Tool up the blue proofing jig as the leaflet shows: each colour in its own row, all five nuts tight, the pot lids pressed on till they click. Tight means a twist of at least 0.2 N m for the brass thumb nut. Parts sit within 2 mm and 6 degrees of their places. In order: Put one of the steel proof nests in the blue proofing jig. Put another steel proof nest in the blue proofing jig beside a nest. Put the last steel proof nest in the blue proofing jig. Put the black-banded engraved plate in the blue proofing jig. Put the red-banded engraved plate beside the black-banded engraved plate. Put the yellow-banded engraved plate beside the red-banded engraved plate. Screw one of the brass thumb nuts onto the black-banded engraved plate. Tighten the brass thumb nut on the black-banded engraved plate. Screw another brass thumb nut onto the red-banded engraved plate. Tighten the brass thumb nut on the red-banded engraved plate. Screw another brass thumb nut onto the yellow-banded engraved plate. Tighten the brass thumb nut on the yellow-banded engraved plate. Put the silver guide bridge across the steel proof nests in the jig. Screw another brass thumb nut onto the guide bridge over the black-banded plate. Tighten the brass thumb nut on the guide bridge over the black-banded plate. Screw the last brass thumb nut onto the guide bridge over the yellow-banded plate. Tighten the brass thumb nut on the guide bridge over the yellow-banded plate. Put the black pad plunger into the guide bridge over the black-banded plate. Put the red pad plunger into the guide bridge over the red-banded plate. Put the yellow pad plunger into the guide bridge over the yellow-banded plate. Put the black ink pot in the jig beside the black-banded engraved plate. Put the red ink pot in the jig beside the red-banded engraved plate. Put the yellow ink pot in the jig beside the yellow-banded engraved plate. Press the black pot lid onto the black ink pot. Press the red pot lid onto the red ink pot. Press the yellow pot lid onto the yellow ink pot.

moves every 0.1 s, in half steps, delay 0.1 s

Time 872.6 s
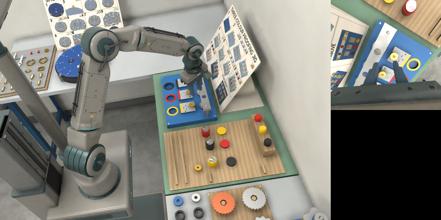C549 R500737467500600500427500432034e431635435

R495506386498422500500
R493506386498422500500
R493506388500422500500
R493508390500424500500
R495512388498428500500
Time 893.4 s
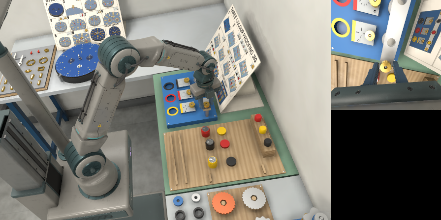C549 R510742454500600500587500549033e449633414

R500500500500376500500e517502476
R500500498502376500500
R500500500502382500500
R500500498500396500500
R500500500500436500500
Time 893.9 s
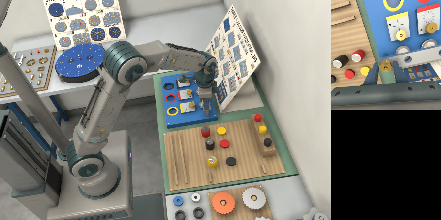C549 R510742454499600500496500600033e454633406

R500500502500476500500
hold
hold
R500500500500542500467
R500500500500586500500
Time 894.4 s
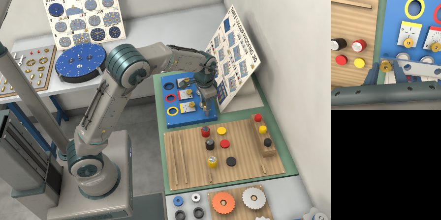C549 R510742454499600500468500595033e456634404

R498500500500614500500e478494531
R498500500500620500500
R498500500500624500500
R500500500500624500500
R500500500500624500500
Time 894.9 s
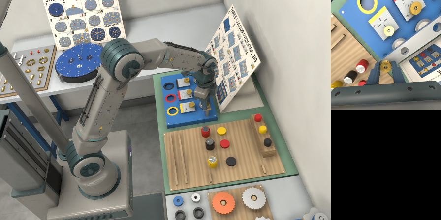C549 R510742454500600500558500582026e451633411

R500500500500624500500
R500500500500624500500e480502532
R500500500500624502500
R500500500500624502500
R500500500500626500500
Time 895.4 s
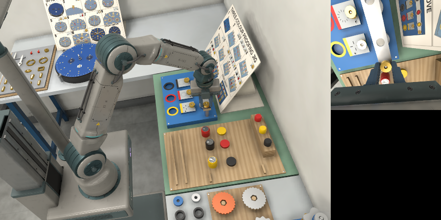C549 R510742454500600500599500484026e446633418

R500500500500626500500
R500500500500624502500e481506534
R500500500500624502500
R500500500500624500500
R500500500500624500500
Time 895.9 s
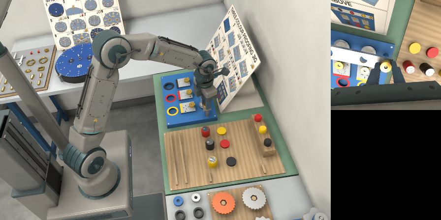C549 R510742454499600499529500404026e442634426

R500500498500624500500e479512536
R500500498500624500500
R500500498500624500500
R500502498500624500500
R500502498500624500500
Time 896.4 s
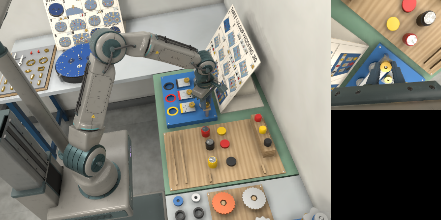C549 R510742454499600500427499432026e437637435

R500502498498618500500e480522540
R500500498498604500500
R500500498500564500500
R500500498500526500500
hold
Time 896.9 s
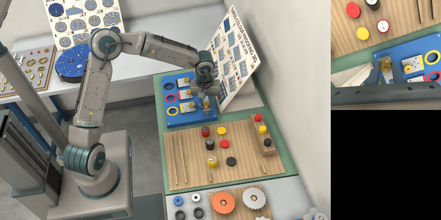C549 R510742454500600500401500517026e433641443

hold
hold
hold
R500500498500538502500
R500500498500570502500
R500500498500558500500
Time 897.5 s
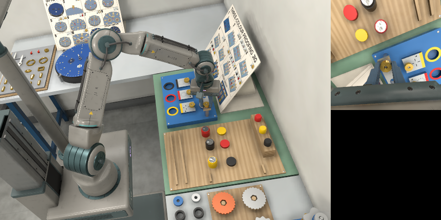C549 R510742454500600500404500528026e432642443

R500500500498526500500
hold
hold
R500500500502538500500e492512515
R500500500502572500500
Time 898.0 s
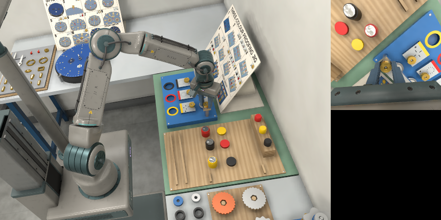C549 R510742454500600499414500552025e431644446

R500500500500558500500
hold
R500500500500506500500
hold
hold
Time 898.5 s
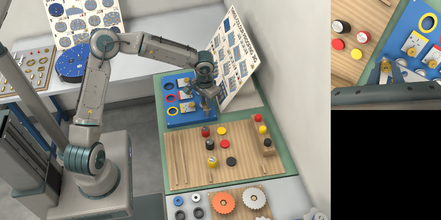C549 R510742454499600500437500577024e430646449

R500500500500502500510
R500500500500502500509
hold
hold
R500500500
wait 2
R503470496500496500500
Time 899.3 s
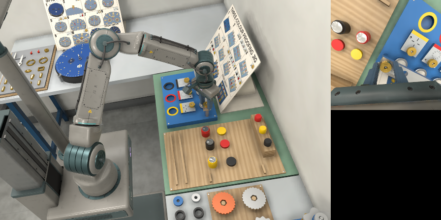C549 R510742454499600500437500578033e430647449

R509446491500488500500
R530452472500460500500
R553482453500430500500
R566500442500414500500
R567504440500410500500
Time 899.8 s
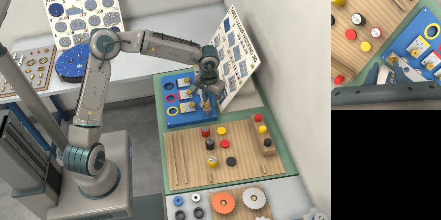C549 R516734449499600500419500558033e434643443

R564506442500410498500
R564506442500410498505e562508460
R564506442500410500500e562512460
R564506442500410500500e562514456
R567508440500410500500e563516452
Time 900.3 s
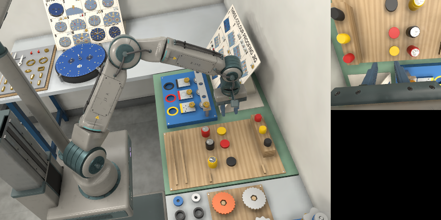C549 R532735433499600499402499481038e450644432

R567508438500410500500e561520452
R573508435500416500500e565528450
R576512432502426500500e568536449
R576514434502444498500
R567514440500462498500
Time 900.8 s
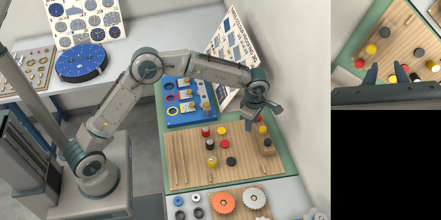C549 R551738417499600499442499419038e467651420

R551512454500480498500
R535508468500492500500
R518504484
hold
hold
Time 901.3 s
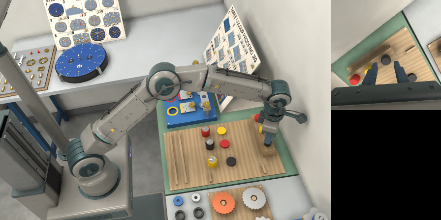C549 R563741406499600500458499409038e478659412

hold
R498522500
R498542500
R498546502
R500534500
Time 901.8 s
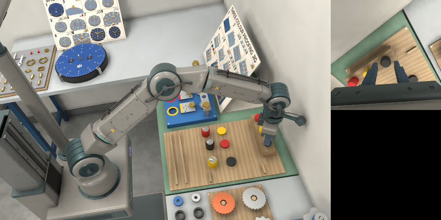C549 R562745406499600500458499409038e478660412

R500518500
hold
hold
R500500500500500500462
R500500500
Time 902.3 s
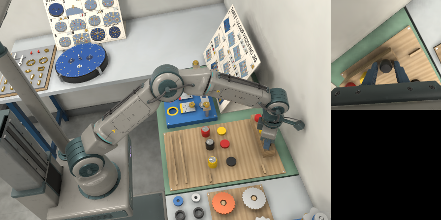C549 R562749406499600500458499409038e479662412

hold
hold
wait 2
R500468500
R500436500
R498412500
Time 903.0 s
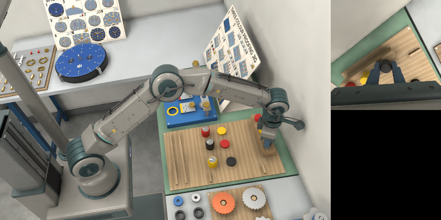C549 R562748406499600500458499409026e479661412

R495412505
R487422524500498500500
R471438549500494500500
R458464573500492500500
R447486590500492500500
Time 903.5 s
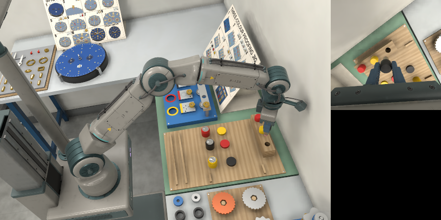C549 R559727411500600500459500409026e473653413

R444498597500492502500e453478548
R442498599500490502500e453482548
R444498599500490500500
R442498599500490500500
R442498599500492500500
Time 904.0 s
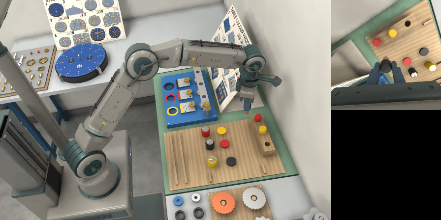C549 R546725436500600500467499406026e461646424

R444498597500492500500
R444498597500490502500
R442498597502490502500
R442498599502490500500
R442498597500492500500
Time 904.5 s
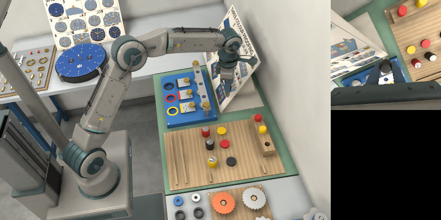C549 R531725462499600499475499403026e451644432

R444500597500492500500
R444504599500494500500e470518542
R442506599500494500500
R442506597
R447508590502496500500
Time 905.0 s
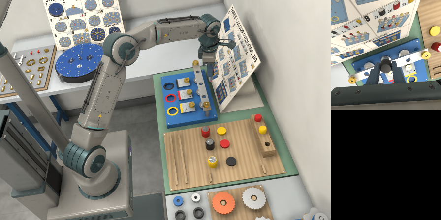C549 R516726488499600499481499402026e443648442

R452508582502498500500
R463508564
R476506543
R487504520
hold
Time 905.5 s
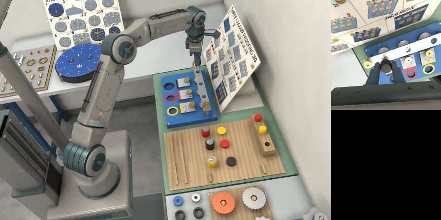C549 R506728506499600499483499402026e440653450

R500498500
hold
hold
R500506498
R500512498
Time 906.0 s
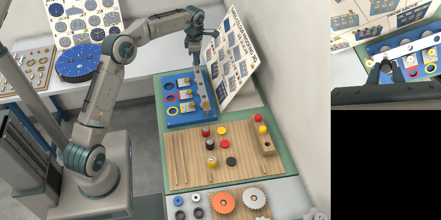C549 R505728507499600500483500402026e440653450

R500514500
R500512500
R500516500
R500522498
R500526500
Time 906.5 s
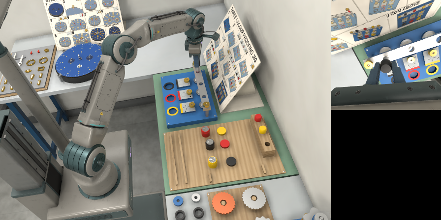C549 R505731507499600500483500402026e440654451

R500526500
R500528498
R500528500
R500526500
R500522500
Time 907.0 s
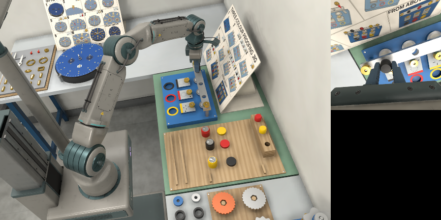C549 R505739507499600500483500402026e441656452

R500514500
hold
hold
R500502498500500500510
R500502498500500500508
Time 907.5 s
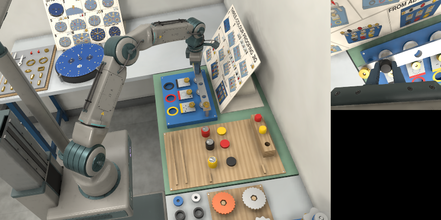C549 R505741507500600500483500402026e441657453

hold
hold
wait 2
R500470500
R501442496
R510438473500498500500
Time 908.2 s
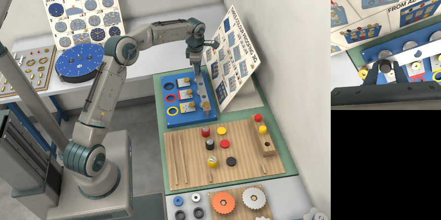C549 R505740507499600500483500402034e441657452

R521458446
R535480422500496500500e502466468
R539494408500494500500
R542500401500494500500
R542502399500494500500
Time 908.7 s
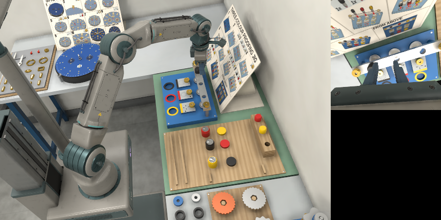C549 R511731493500600500486500401034e441648445

R542502401498494500500
R539502402498494500503
R542500401500494500500
R544500401500494500500
R547500403500494500500
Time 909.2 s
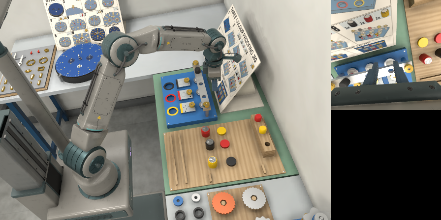C549 R522731467500600500491500400034e446642434

R555502411
R569502421500496500500
R584502435
R592508450498498500500e566550491
R594512460e570562493
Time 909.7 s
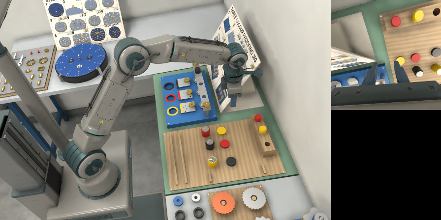C549 R538731445499600500495500400037e457644425

R587526469e568568491
R574538472
R551540481
R530530490
R512516498
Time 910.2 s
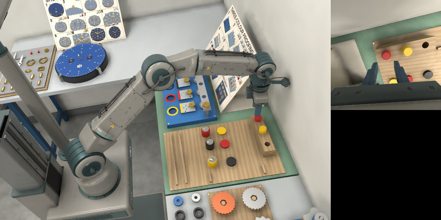C549 R558739437499600499495499400037e473660423

hold
R500500500
hold
R500504500
R500522500
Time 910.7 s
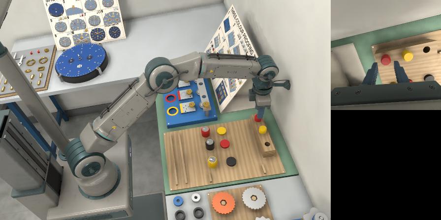C549 R560741436499600499495499400037e475662422

R500540500
R500544498
R500534498
R500518500
hold
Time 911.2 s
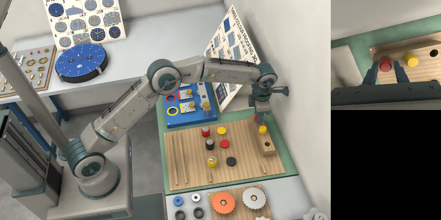C549 R560749436499600499495499400037e476665423

R500500500
R500500498500500500463
hold
R500500500
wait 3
R500470500
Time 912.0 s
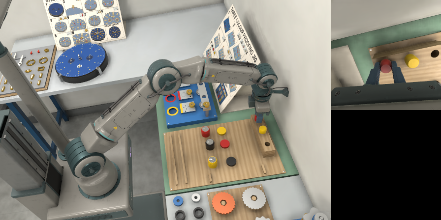C549 R560749436499600499495499400026e476665423

R500440500
R500416498
R496414499
R485420510
R467432520500498500500
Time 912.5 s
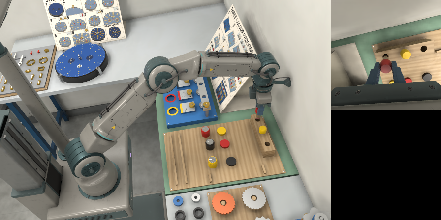C549 R559735436500600499495499400026e474660421

R441460536
R419484550
R409496562e429450533
R412496567500498502500e433460533
R420498572
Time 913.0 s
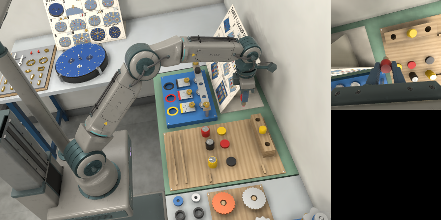C549 R544726446500600499496499400026e460647426

R425498577500498500500
R428498581500496500500
R430496583
R430498581
R430502581500498500500
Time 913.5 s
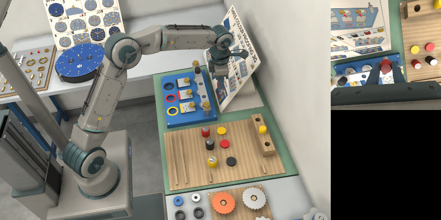C549 R524725467500600499499499400026e447642433

R433506576
R440512569500498502500
R457512551
R471510534
R486504516
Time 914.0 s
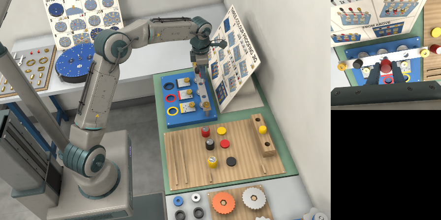C549 R509727485499600499500499400026e439642439

hold
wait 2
R500500500
R500504500
R500508500
R500512500
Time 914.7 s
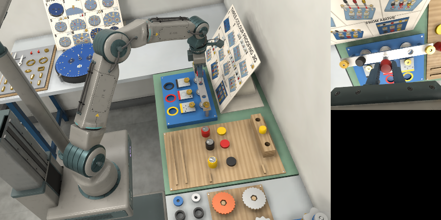C549 R507728487499600499500499400026e438642440

R500514500
R500516500
R500518498
R500522498
R500526500
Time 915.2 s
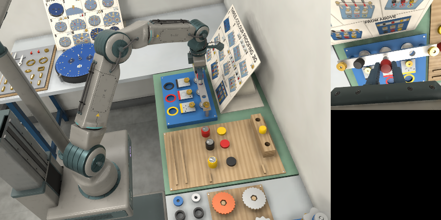C549 R507732487499600499500499400026e439643441

R500528500
R500528500
R500526500500500498500
R498526500
R500520500
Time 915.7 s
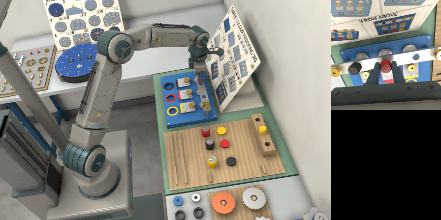C549 R507739487499600499500499400026e440645442

hold
hold
hold
R500500500500500500510
R500500500500500500508
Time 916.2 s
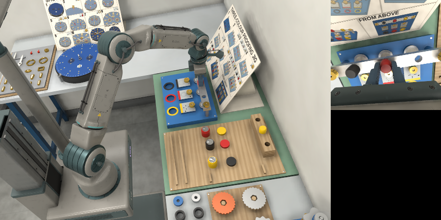C549 R507741487500600499500499400027e440646443

hold
hold
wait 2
R500470498e490492497
R505444493e489484488
R522442469e501480476
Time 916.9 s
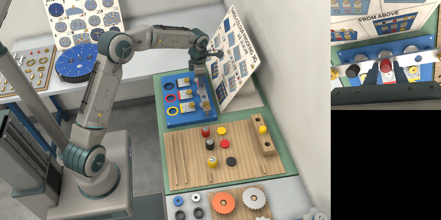C549 R507740487500600499500499400034e440645443

R543462439500498500500e516484470
R557484421
R560498415
R562506414500498500500
R564506414
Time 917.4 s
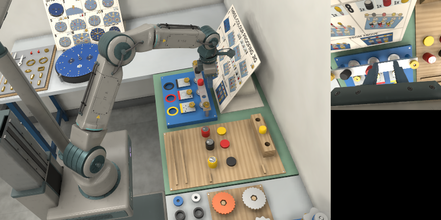C549 R518731473500600499501499400034e444642436

R562506414500498500500
R562506414500498500503
R562506414
R564506414500498500500
R562506414
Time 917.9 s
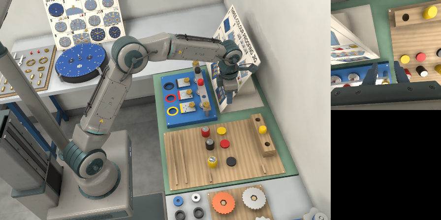C549 R534733450499600499503499400037e454643427

R562506414
R566506416500498498500
R569508423e550534472
R569514437
R564520456
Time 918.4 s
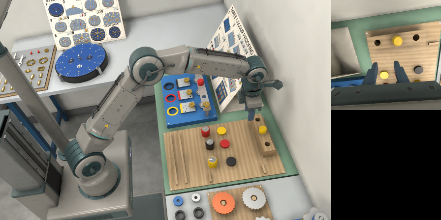C549 R550735428500600500504500400037e467649418

R548526474
R528528486
R511518495
hold
R500500500
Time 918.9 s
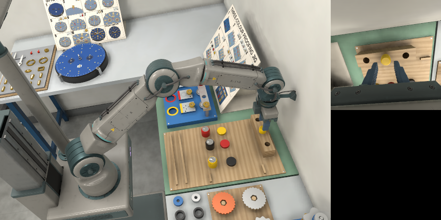C549 R561741421499600500504500400037e476659415

hold
R500504500
R500520500
R500540500
R500544500
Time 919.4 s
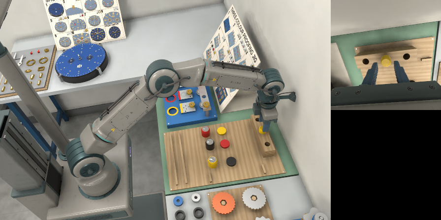C549 R561743421500600500504500400037e476659415

R500536500
R500520500
hold
hold
R500498500500500500463
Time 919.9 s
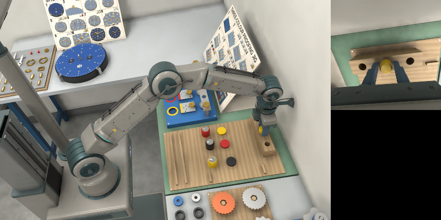C549 R561750421500600500504500400037e478662416

hold
hold
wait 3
R500470500
R500440500
R498418500
